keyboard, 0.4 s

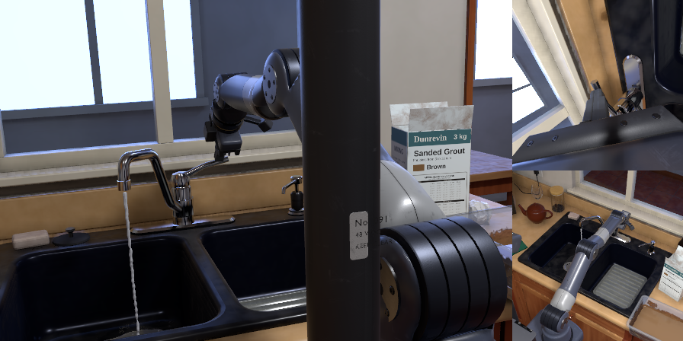R -96 234 1298, -22 71 67, 22 70 -68, 0. Camera 1323, -1 21 98, 100 4 0

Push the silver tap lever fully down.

> d3 f15
